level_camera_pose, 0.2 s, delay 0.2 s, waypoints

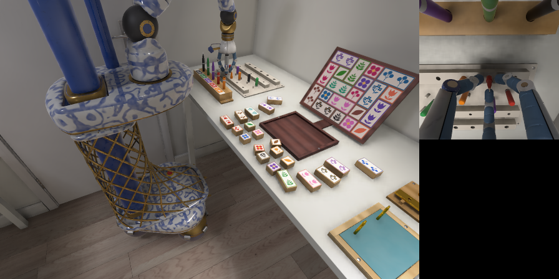R 80 461 1089, 0 100 1, 8 -1 100, 25, tips 0 -20 147, 18 10 147, -18 10 147. Base. Camera 1312, -1 65 76, 100 2 0
R520615522500600501508499600025t500500500i500500500m500500500 B500500500

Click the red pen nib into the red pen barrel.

R520615522500600501507499600012t500506499i494497499m505497499
